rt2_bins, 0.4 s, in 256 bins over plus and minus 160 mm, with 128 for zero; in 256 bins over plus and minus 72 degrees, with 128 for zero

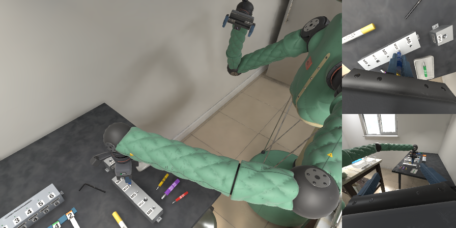R 513 -55 365, 23 97 -7, 95 -21 22, 110. L 877 583 80, 0 0 -100, 25 -97 0, 12. Camera 661 1010 798, 11 -73 -68, -99 -14 -1

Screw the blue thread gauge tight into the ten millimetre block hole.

0 128 128 128 128 128 128 0 128 128 128 128 128 117 233
